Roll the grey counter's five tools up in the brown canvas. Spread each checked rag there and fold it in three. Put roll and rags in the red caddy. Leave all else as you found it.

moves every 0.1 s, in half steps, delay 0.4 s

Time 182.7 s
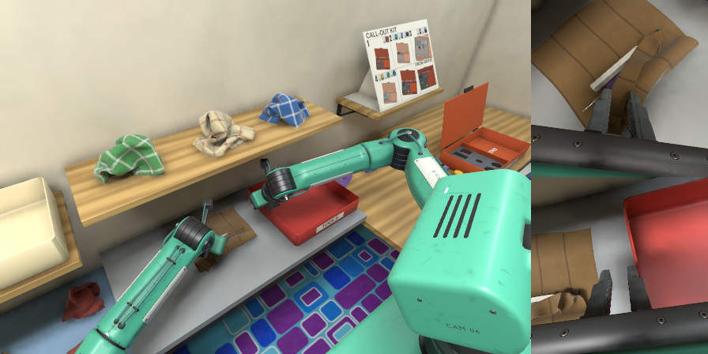C538 R493674434469583547584500555020e598613428 L459678396500582557596515478021e415653285

R483506473495500497500 L497500485495466493500
R483506473493500496500 L497500485493466492500
R484506474493500496500 L497500485493466492500
R485506472496500495500 L498500483493466492500
R484506474496500495500 L498500483493466492500
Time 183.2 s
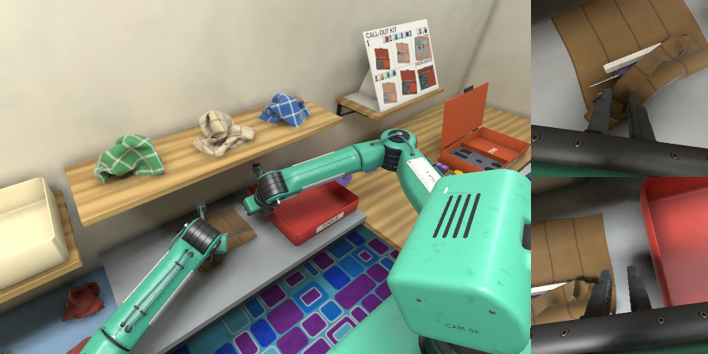C538 R489676428472585544584500555020e593613427 L457678392488584552599509507021e416654287

R484506474495500497500 L497500485495468493500
R489504478495500497500 L499500486497472494500
R491502484 L499500488496478495500
R494500490498500499500 L500500491497486496500
R498500495 L500500496498494499500
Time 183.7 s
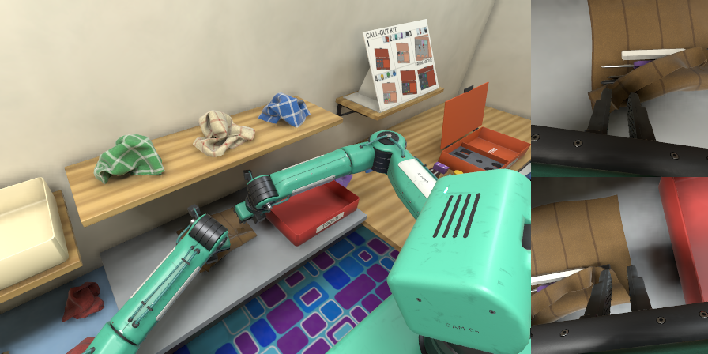C538 R484678421475589539584499555020e585614426 L456679388480589542592502539021e417656290

L502500496498498499500
hold
hold
hold
L501498498500500500507
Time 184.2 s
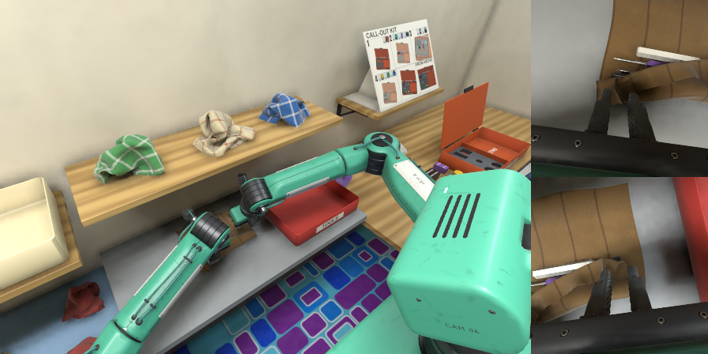C538 R481679417477590536584500554020e581615425 L455679386477591536584500555021e418657292

R500500500 L502500496496500498500
R498502504503498504500 L504504493491500495500e500496504
R496504507504498505500 L503506490488500493500e501494507
R497506510507500504500 L505508487483500489500e503498508
R495508509507500504500 L507510483480500487500
R497510505504500505500 L505514482480500487500
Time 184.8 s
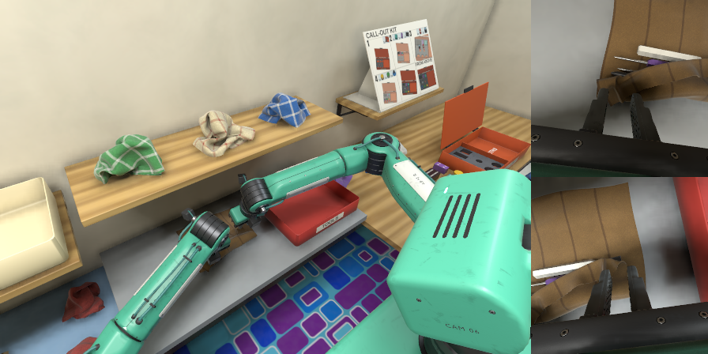C538 R481679417476590536584500555020e581615425 L455680385478592533583500555028e419656293

R500512504503500504500 L505514487481500488500e502490510
R500512504 L505514491487500491500e497484505
R499512502502500501500 L503516495493500496500e496488500
R500512500 L502518496e498498499
R500510500 L501516498
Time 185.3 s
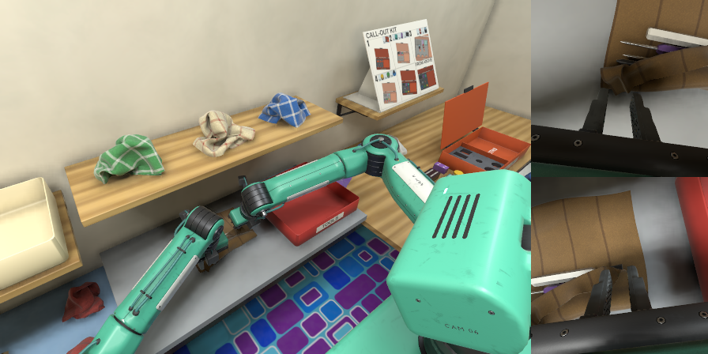C538 R479682420473587541583501555020e582617425 L456684381489598517583500555028e419655294

R500506500 L500514500
R501504498 L500512500
hold
R501500498 L501502498
hold
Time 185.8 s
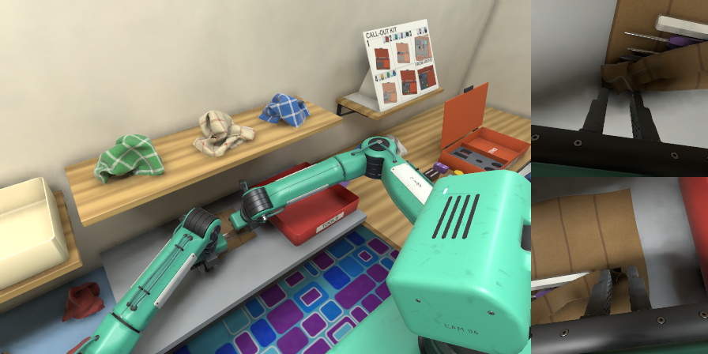C538 R479686420472587541583500555020e581619425 L457688381492599512583500555028e418655294

R503500499
hold
hold
R501500498
R500502500 L500500500
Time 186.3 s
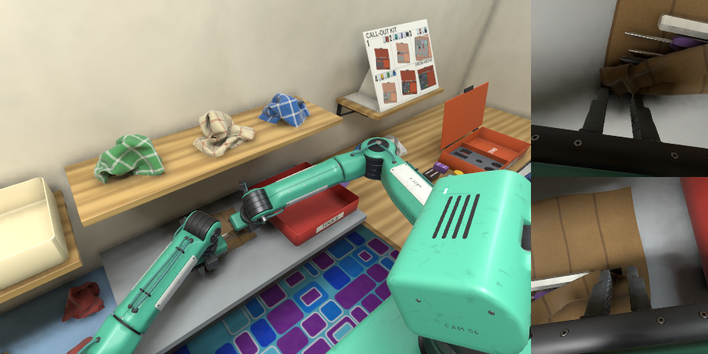C538 R479687420472587541583500555020e581619425 L456690381492599512583500555028e419655294

hold
R500500500
R500500500500500500493 L503496499500500500490
hold
hold
R503498499
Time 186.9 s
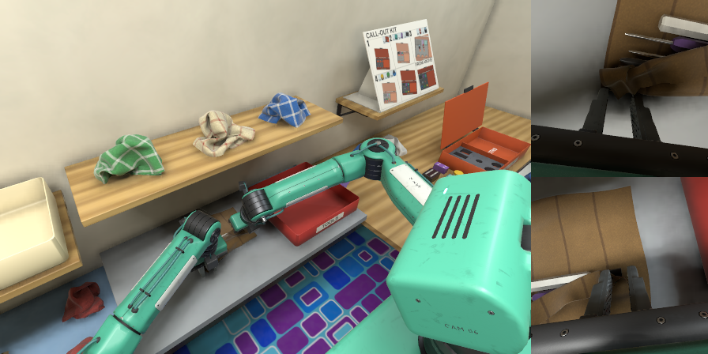C538 R479687421472587541583500555020e581620425 L456690381492599512583500555028e419655294

R503498499500500500487 L501500498500500500491
L501500498500500500491
L501498498500500500495
hold
hold
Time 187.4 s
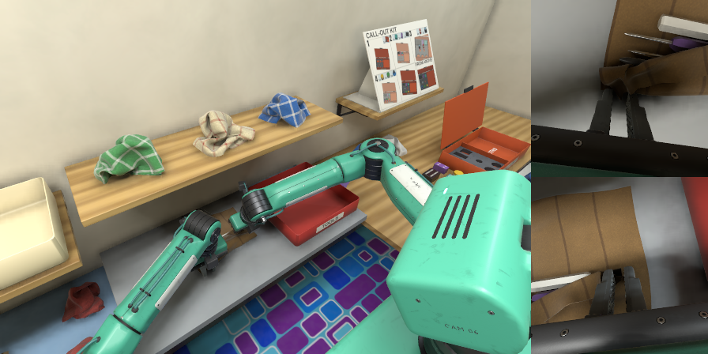C538 R479687421472587541583500555000e581620425 L456690381492599512583500555007e419655294

hold
hold
hold
hold
hold
hold
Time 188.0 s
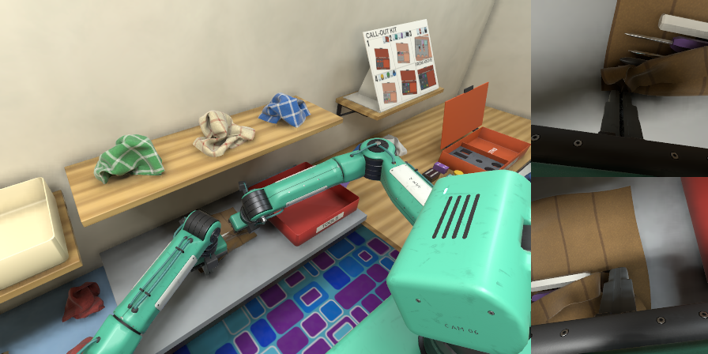C538 R479687421472587541583500555000e581620425 L456690381492599512583500555002e419655294

hold
R501498498500500500517
R501496498 L500494500502500501500
R504492497 L500488500504500502500
R504488497 L500484500505500503500
R505484496 L499480502507500504500
R505482496 L496476503511500506500
R503482495502500501500 L494476506510500507500
R500482491 L492478507510500507500
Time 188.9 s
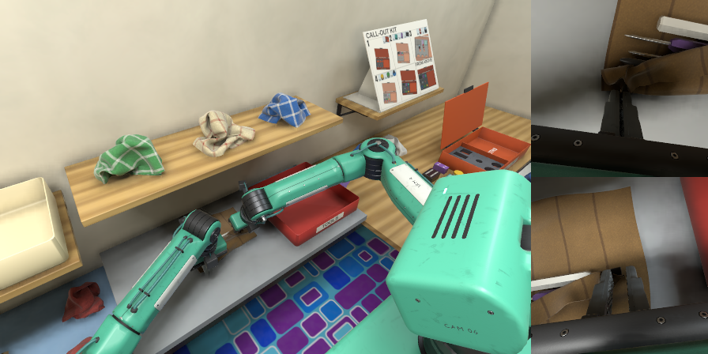C538 R479686421472587541583500555017e581619425 L456688381491599514583500555002e418655293

R498482490 L489480512511500506500
R498482487 L485482515511500506500
R494486486 L484486514510500507500
R491492486 L484486514510500507500
R492494489 L486488513509500505500
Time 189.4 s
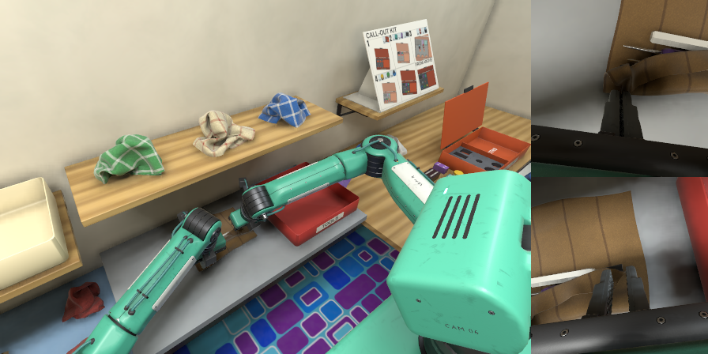C538 R479682419472586542583500555017e581617425 L454683383485596522583500555002e417653292

R494496490 L490490511507500504500
R497498494 L495494504
R497498496 L499496502
hold
hold
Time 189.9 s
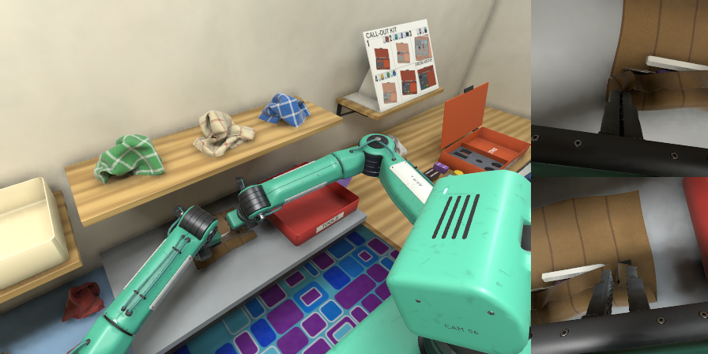C538 R477680416472586542583500555017e579616424 L450680387481593530584499555002e416652292

L501498498
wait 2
R503500499
R504502497
R504506497
R502508496
R502512496
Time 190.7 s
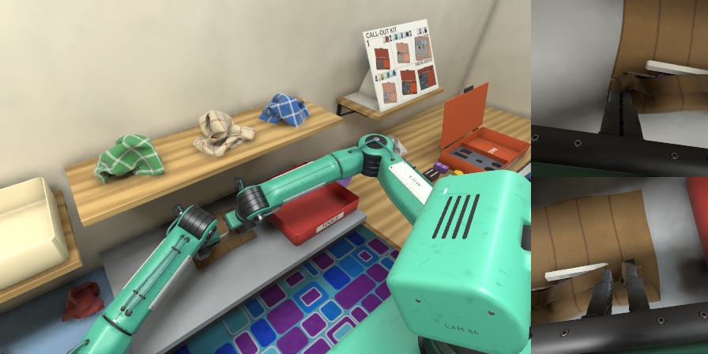C538 R476680416472586542583500555017e577616424 L449679388480593531584499555002e416651291

R502514496
R504514497
R504510497
R502504496
R501502498
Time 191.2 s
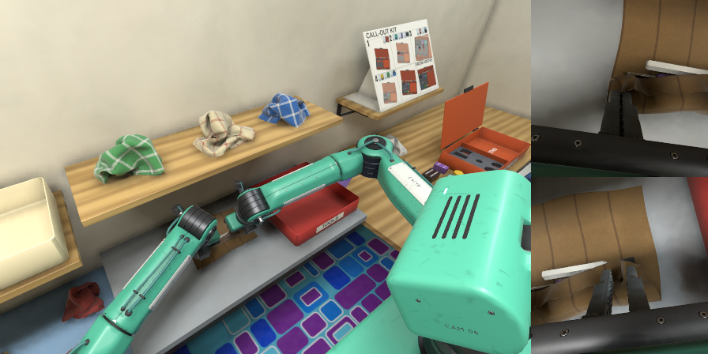C538 R477683415472587542583500555017e577617424 L449679388480593531584500555002e416651291

R501500498501500498500
hold
hold
hold
R503498499499500502483
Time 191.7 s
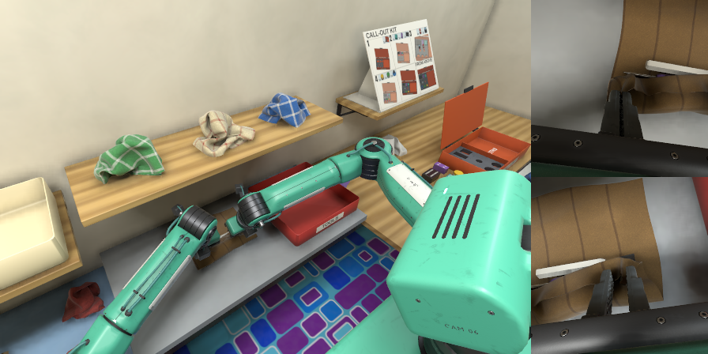C538 R477685415472587542583500555017e577618424 L449679388480593531584500555002e416651291

hold
R503498499500500500500
hold
hold
hold
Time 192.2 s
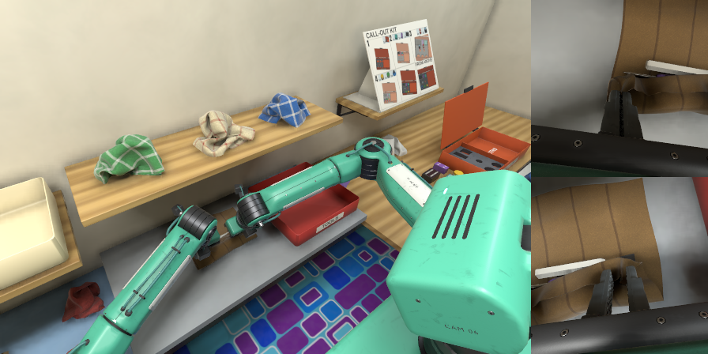C538 R477685415473587542583500555017e577618424 L449679388480593531584500555002e416651291

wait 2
L500498500502500501500
R502496501 L499496502
R504490502 L497496505503500504500
R505486503 L493494510506500506500
R507484504 L489494512508500506500
R507484504 L488494514508500506500
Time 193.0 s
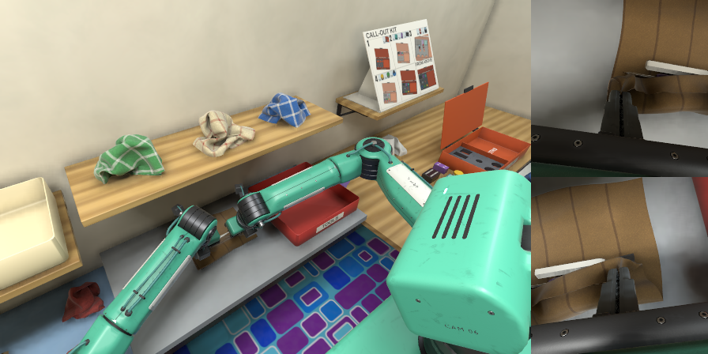C538 R477685415473587542583500555001e577618424 L449679388480593532584499555002e416651291

R506484506 L487496516506500506500
R504488509498500499500 L487496516505500503500
R502492513 L489500517504500502500
R500498513496502498500 L489504517e503496508
R498500517496500498500 L490506515
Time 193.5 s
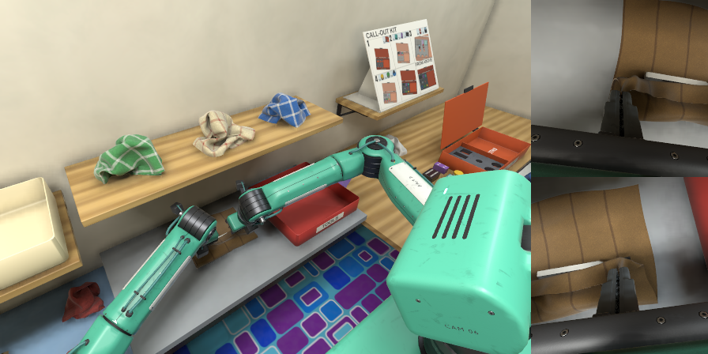C538 R478682416473587542583500555001e579616424 L446678391475590537584500555002e416651291

R496502516496500498500 L491504513
R496506516495500497500 L491506513500500500500
R495508513495500497500 L491508513498500499500
R496510512493500496500 L493510512495500497500
R497510510492500494500 L493510512494500494500
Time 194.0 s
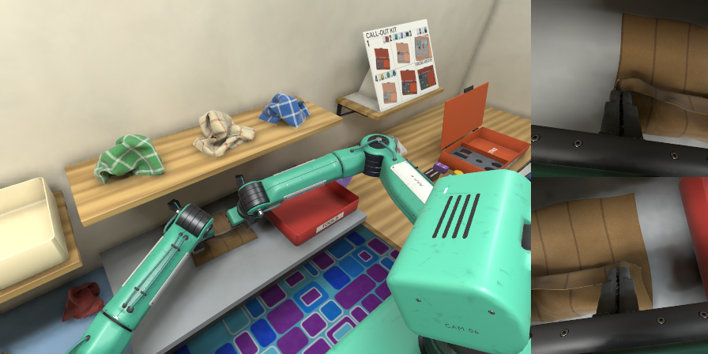C538 R477681420474588539584500555001e579616425 L442679396474589538584500555002e417651293

R497512510492500494500 L494512511492500494500
R495512509491500495500 L496514507491500495500
R496514507491500495500 L496514507491500495500
R499514506491500495500 L497514505490500493500
R500514504492500494500 L498514504492500494500
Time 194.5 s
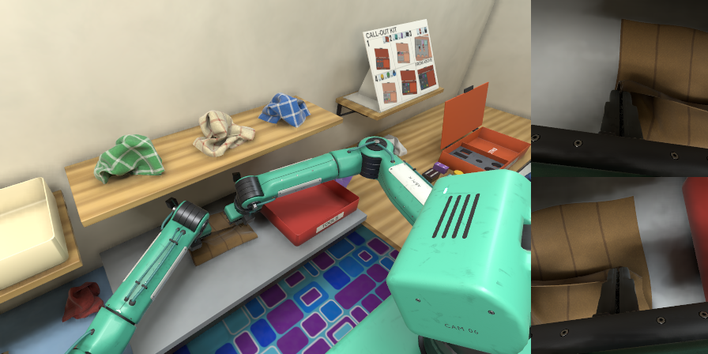C538 R476684424478591534584500555001e578618424 L440682400477591536584500555002e418651295

R501510503494500494500 L499512502493498496500
R500504500 L500506500495500497500
R503502499498500499500 L500502500
hold
hold
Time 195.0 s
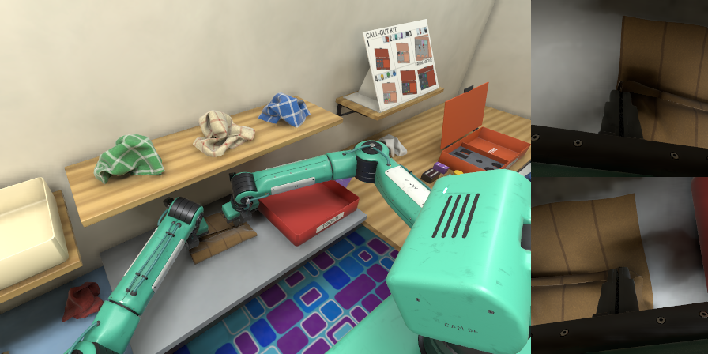C538 R475688426483595526584500555001e575621424 L438687402482595527584500555002e420652299

R501498498
hold
R501498498500500500516 L501498498500500500516
hold
hold
L503496499
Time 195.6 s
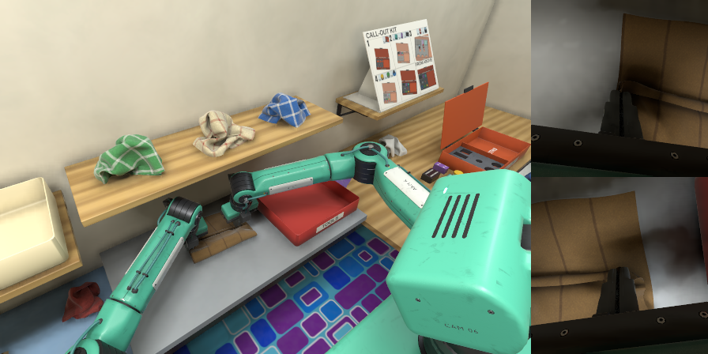C538 R475689426484596524584500555001e575622423 L438688402484595525584500555002e421652300

R503496499502500501500
R502496501504500502500
R500494500503500504500 L501496498501498503500
R500490500504500505500 L500492500503498504500
R499486502509500505500 L502490501505500503500
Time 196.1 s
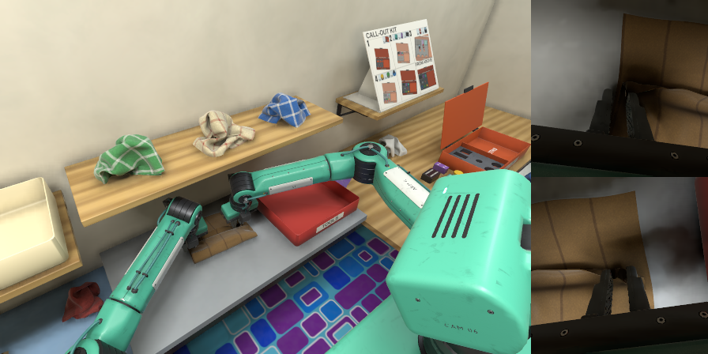C538 R475689426484596525584500555017e575622423 L438688402484595525584500555018e421652300

R497482505511500506500 L499486502507500504500
R496480507511500508508e504484500 L497482505510500507508
R495484513513500509500 L494482511513500509500
R492488519511498508500 L492484516513500509500
R488494523510498507500 L486490522511498508500e501494503
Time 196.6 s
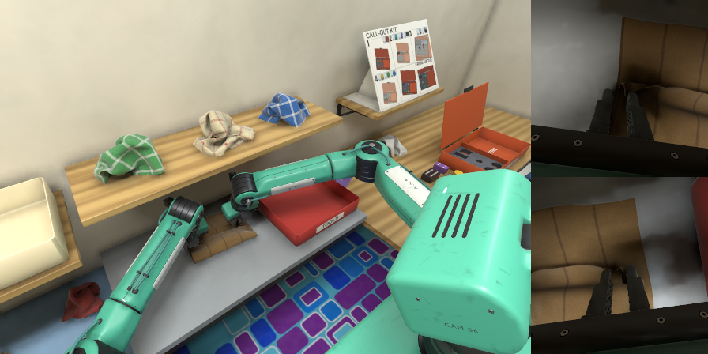C538 R474687427481594530584500555017e576621424 L438687402481594527583500555018e420652300

R486498527511498506500 L486496527512498507500
R486500527509498505500 L485500528511498506500
R486502527506500506500 L484502526506498506500
R486504527504500505500 L486502527504500505500
R486504527 L486504527505500503500
